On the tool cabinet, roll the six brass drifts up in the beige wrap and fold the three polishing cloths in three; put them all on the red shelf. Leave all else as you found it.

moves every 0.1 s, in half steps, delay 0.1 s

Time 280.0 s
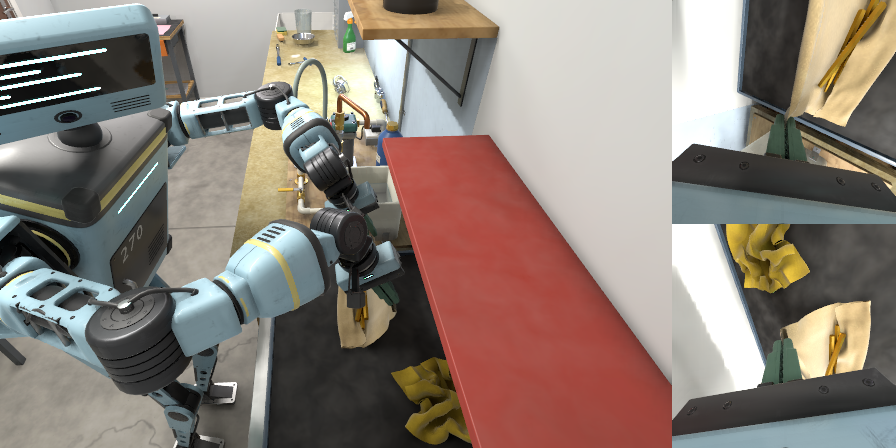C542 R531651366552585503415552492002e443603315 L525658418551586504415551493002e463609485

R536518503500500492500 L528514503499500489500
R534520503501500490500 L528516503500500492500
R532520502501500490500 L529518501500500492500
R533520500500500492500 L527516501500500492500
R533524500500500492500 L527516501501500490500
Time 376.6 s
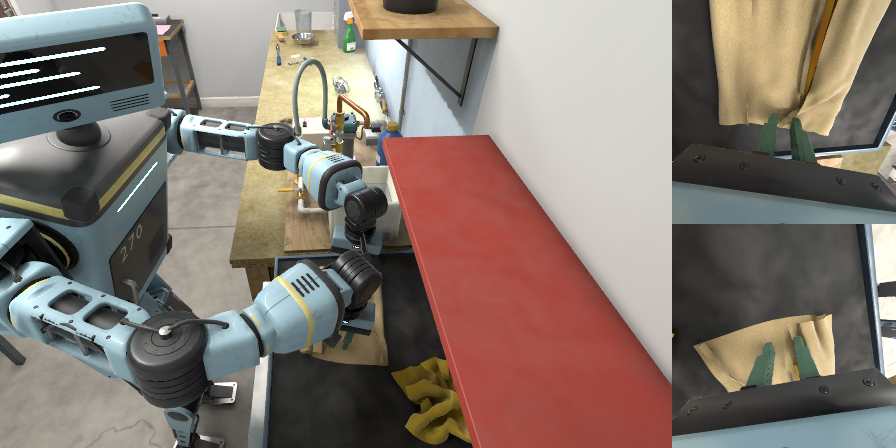C542 R503682361488599500401488512027e446619317 L510682409487599499402487512019e463626466

R532494498500494484500 L515498500502496486500
R535492495501494482500 L519498499500496484500
R536488495501494482500 L521498497501496482500
R535484493502494484500 L523498500500494484500
R535482493502494484500 L523498500502494486500
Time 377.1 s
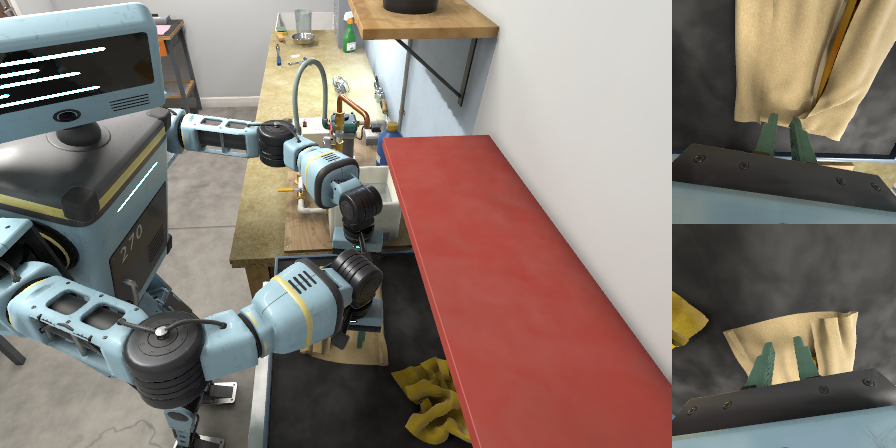C542 R511679360503600500400503506027e446618316 L514682409501600500400501508019e464625468

R535486493500496484500 L523498500501496488500
R537490493500496485500 L523498498501496490500
R535494495499496487500 L523500500500494492500
R532496496499496487500 L519500499500496494500
R525498498501496490500 L513500499500498494500e501492498
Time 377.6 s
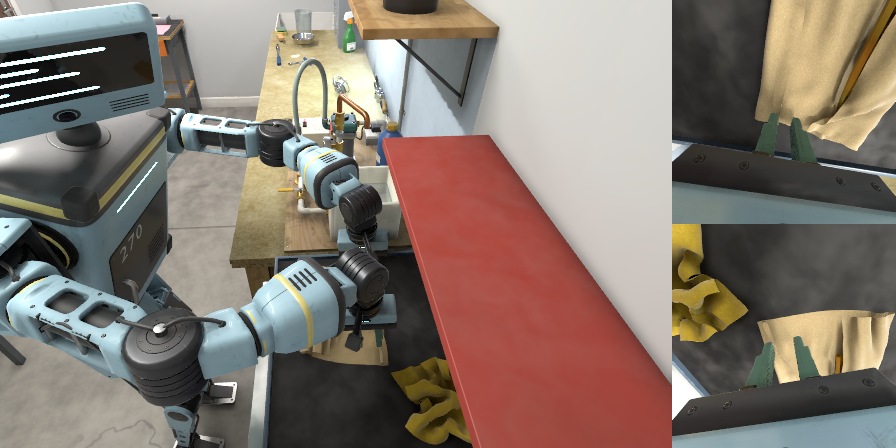C542 R521676358516599501401516502027e446617317 L520682409511599501401511503019e463625466

R517500498502498492500 L511500499500498494500
R511500499
hold
L500500500
hold
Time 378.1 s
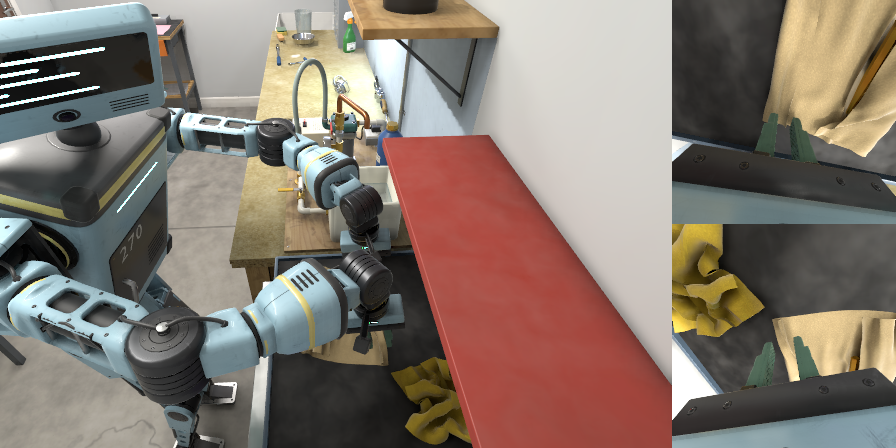C542 R524676358521598502402521501027e446618317 L522682409514599501401514502019e463624466

hold
R501506498499500502490 L500502500499500502500
R501512496498498506500 L502504501501498504500
R503518495497498510500 L500506500500498508500
R504518493498498514500 L501506498499498510500
R503520495498498514500 L502506501499498510500
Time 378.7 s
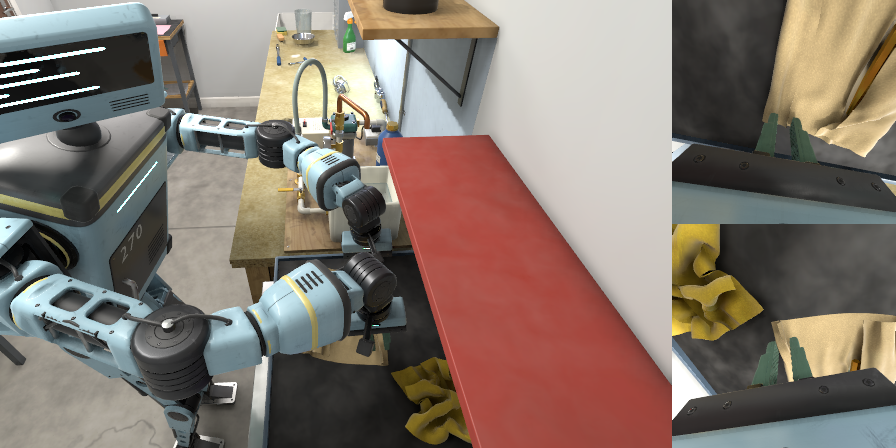C542 R525678357515599501401515500017e448620322 L522682409510600500400510501019e463625463

R503520495498498514500 L500506500500498508500
R501516496499498510500 L502506501500498506500
R501508498500500506500
R501504498499500502500 L500500500499500502500
R500502500
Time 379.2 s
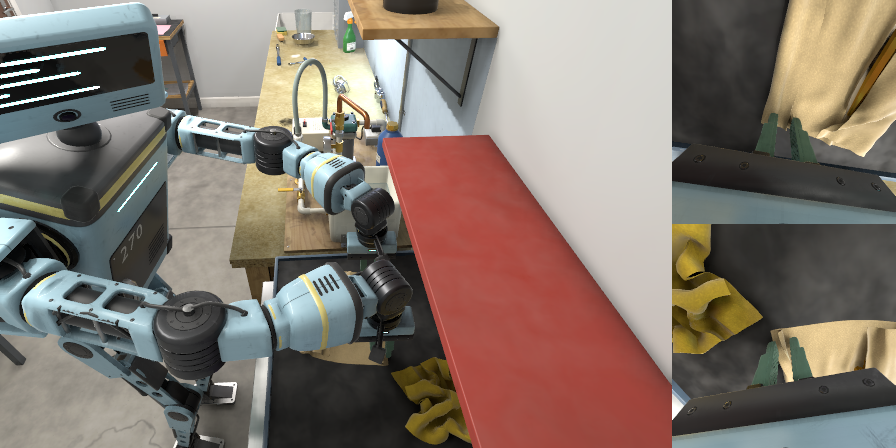C542 R525682356506600501400506498017e450622328 L523684409504600500400504500019e462625459

hold
hold
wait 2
L500502500
L500504500
L500506500
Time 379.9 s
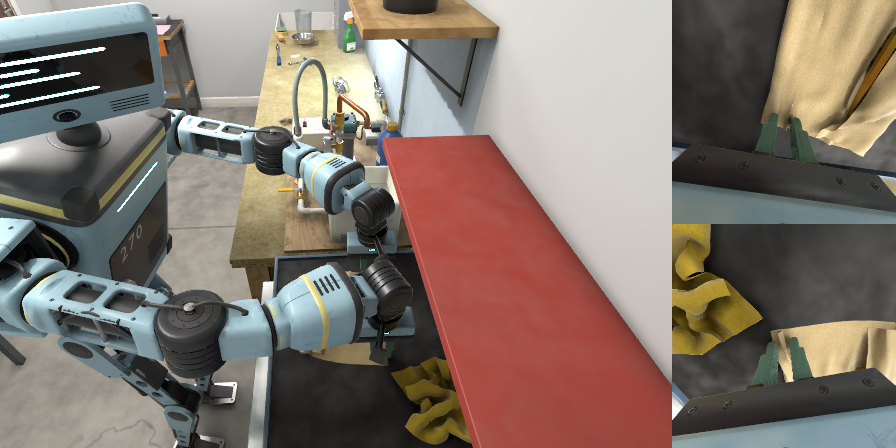C542 R525682356506600500400506498017e450622328 L523684409503600500400503500019e462626459

L500504500
L500504500
L500504500
L500506500
L500500500
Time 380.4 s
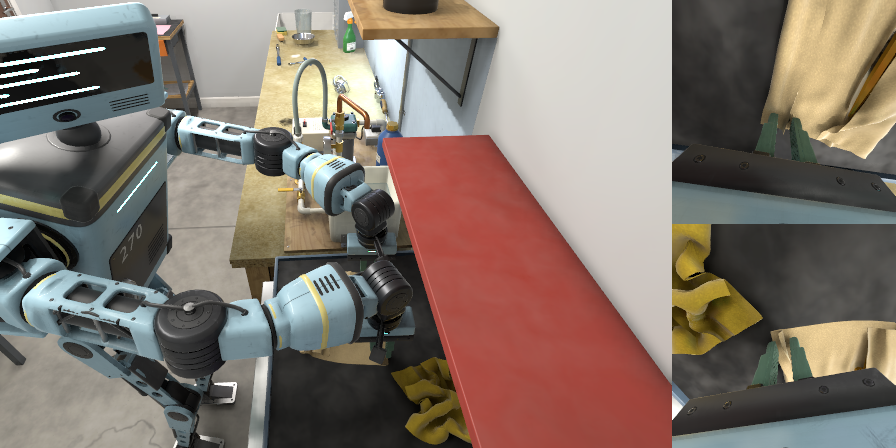C542 R525682355506600500400506498017e450622328 L523685409503600500400503500019e462626458

hold
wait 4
L500500500
L500498500
hold
hold
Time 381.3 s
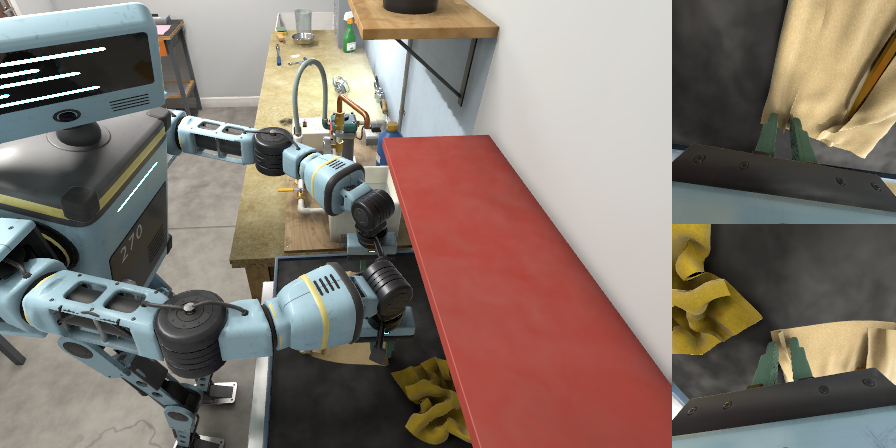C542 R525682356506600500400506498017e450622328 L523685409503600500400503500019e462626459

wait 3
R500502500
R500504500
R500506500
R500506500
R500504500
R500504500
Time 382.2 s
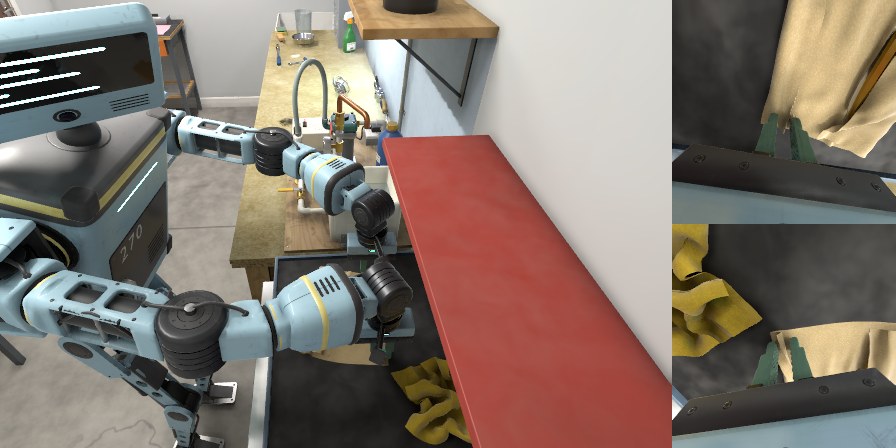C542 R525683356506600500400506498017e450623328 L523685409503600500400503500019e462626459

R500506500
R500506500
R500500500
hold
hold
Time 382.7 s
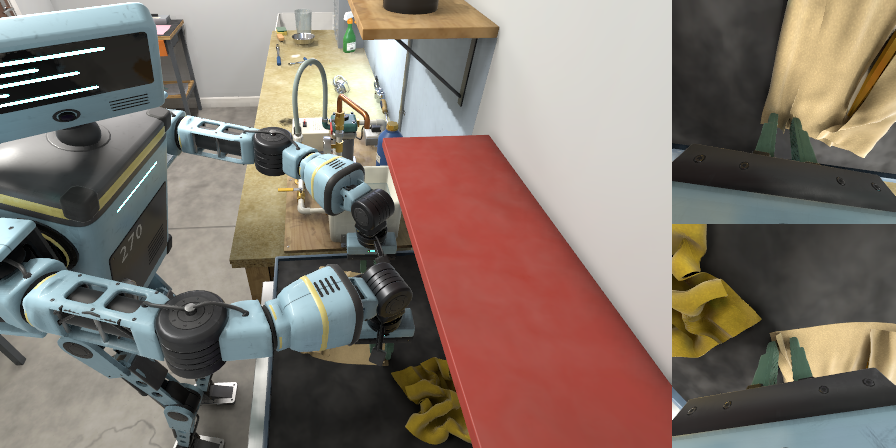C542 R525684356506600500400506498017e450623328 L523685409503600500400503500019e462626459

hold
hold
hold
R500498500
hold
R500498500
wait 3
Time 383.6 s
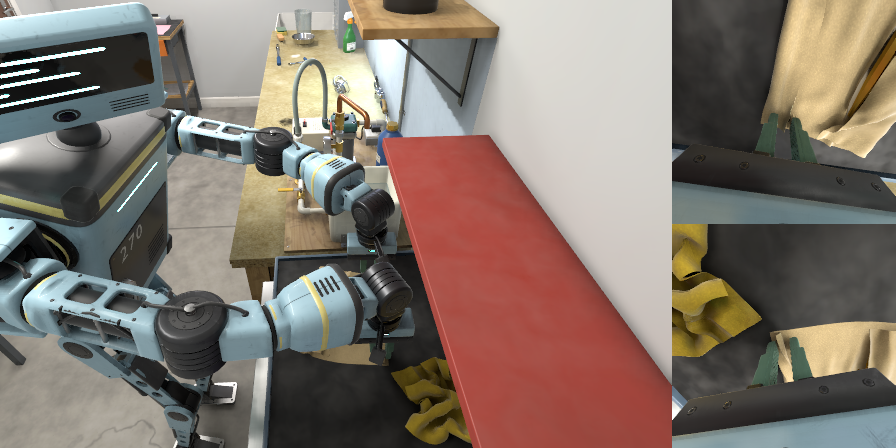C542 R525683356506600500400506498017e450623328 L523684409503600500400503500019e462626459

R498500499500500500494 L498500499500500500493
R494500498 L494500500
hold
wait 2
R499500502
R499500502500500500496 L500500500500500500496
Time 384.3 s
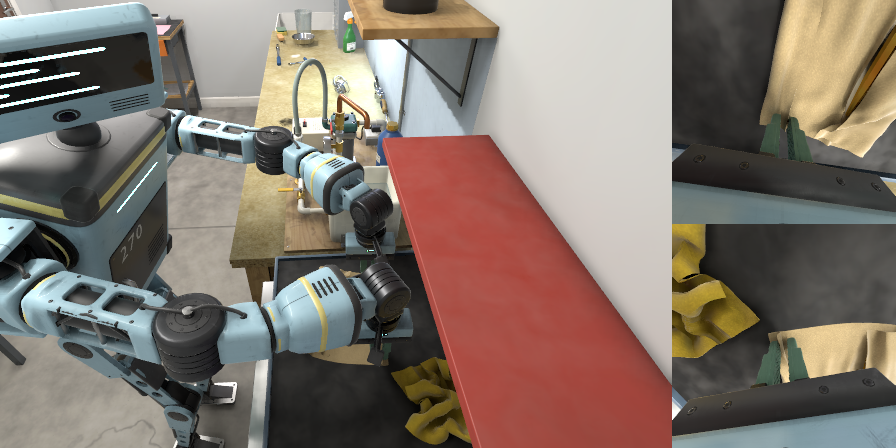C542 R525683355506600500400506498011e450623327 L522684409503600500400503500012e462626460

R498500499 L496500499
R496500499 L494500498
R496500499
hold
hold
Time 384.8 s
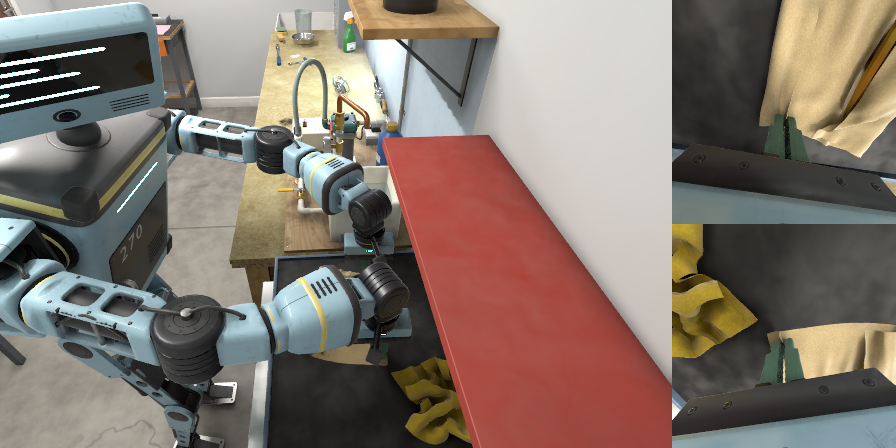C542 R524683355506600500400506498005e449622326 L521684409503600500400503500005e463626461

hold
hold
R498500501500500500495 L498500499500500500495
R496500501 L496500499
R496500499 L496500501
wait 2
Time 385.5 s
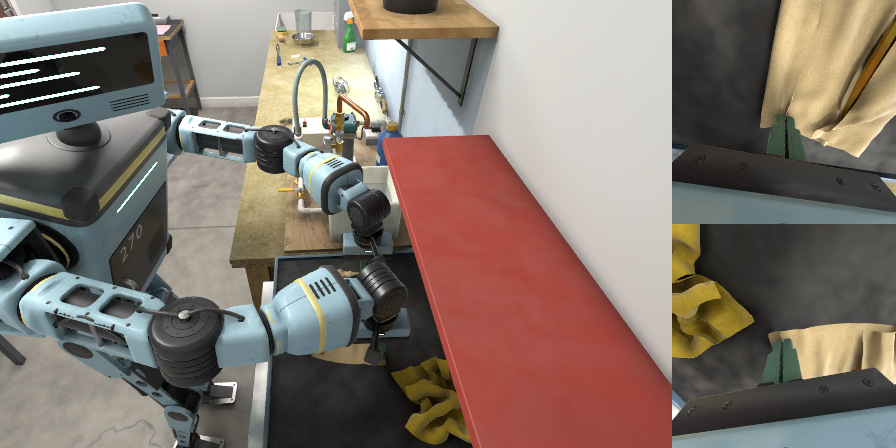C542 R523683355506600500400506498001e449622325 L521684409503600500400503500002e463626462

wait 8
R500498500 L500498500
R496492501501502496500 L500494500501502496500
R489486501500504492500 L498486501500502492500
R485478502501504488500 L496480501501502490500
R481474503504504486500 L493474502501504488500
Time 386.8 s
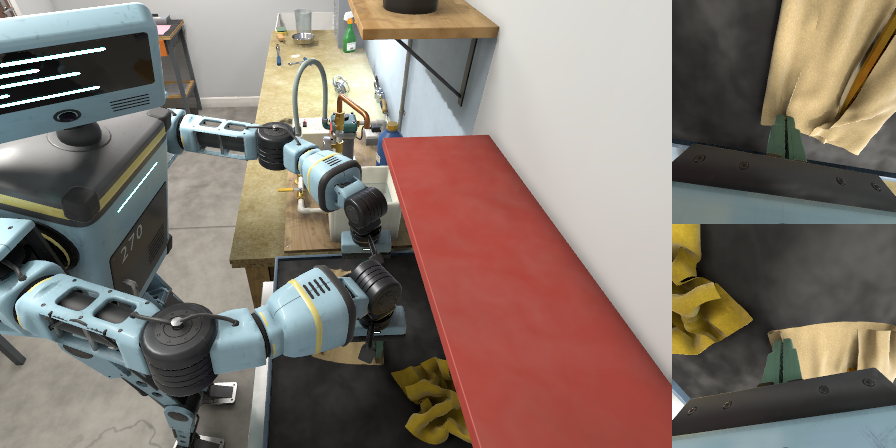C542 R521681356511599500401511500001e447620319 L520682409508600501400508501002e463625465

R479472503504506486500 L491474502502504486500
R476472504502506486500 L489474501502504486500
R476470506502506486500 L489474503501506488500
R474472505503506488500 L486474505501504488500
R472474505502504492500 L482476506501504490500
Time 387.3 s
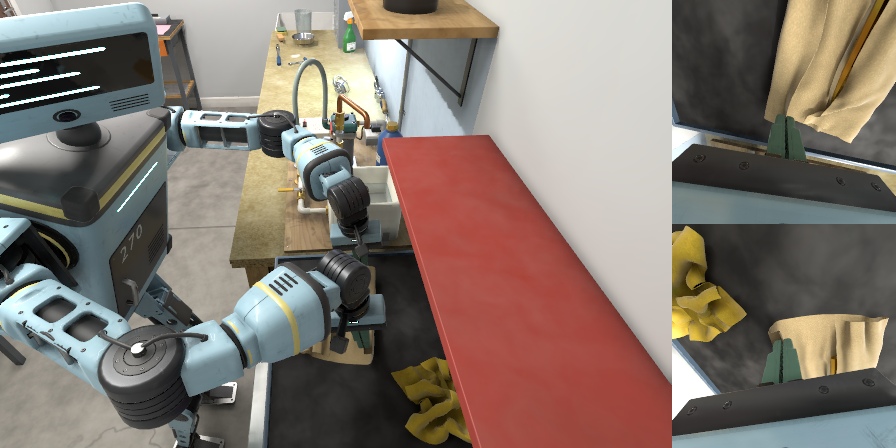C542 R515673357524597502403524506001e441616307 L517675410521598502402521506002e464620474

R470476504501502496500 L480476505502504494500
R469478506501502496500 L478478506502504494500
R469478506501504496500 L476480506502502494500e498480524
R467478506501504496500 L475482508502502494500
R467480508501502496500 L474482505502504494500
